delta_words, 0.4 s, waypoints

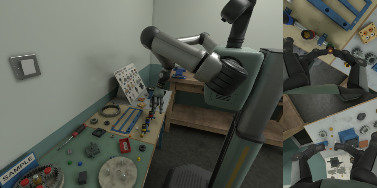R 245 378 1179, 1 100 1, -55 1 -84, 22, tips 0 -21 129, 23 102 129, 0 19 130, -23 102 129. L 100 475 837, -26 96 -6, -20 1 98, 11, tips 0 17 129, 23 -94 135, 0 -12 130, -23 -95 135. Base. Camera 553, 1 42 91, 100 -3 0

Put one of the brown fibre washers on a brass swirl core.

R close 1t500499500i500500500m500500500r500500500 L down 5 close 3t500499499i500499500m500501500r500500500 B500500500
